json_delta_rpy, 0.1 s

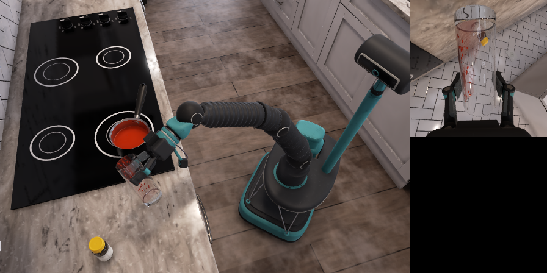R 702 -386 1095, 90 -28 -33, 41 75 52, 61. Camera 952 -14 1821, -51 -29 -81, -49 87 0

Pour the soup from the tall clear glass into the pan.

{"arm": {"position": {"x": 18.5, "y": 10.0, "z": -3.6}, "rotation": {"roll": -5.6, "pitch": 1.2, "yaw": 0.8}, "grip": 0.54}}
